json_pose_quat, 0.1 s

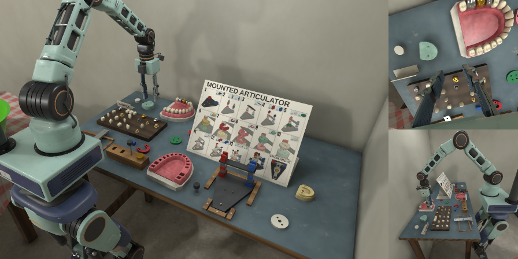R 567 48 953, -1 -3 -100, 0 -100 3, 48. Base. Camera -412 -714 1586, 73 39 -56, 48 -88 1
{"arm": {"position": [0.567, 0.048, 0.953], "rotation": [0.014, 1.000, 0.001, -0.007], "gripper": 0.048}, "base": [0.000, 0.000, 0.000]}

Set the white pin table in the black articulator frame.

{"arm": {"position": [0.593, 0.094, 0.940], "rotation": [0.012, 1.000, 0.002, -0.004]}}
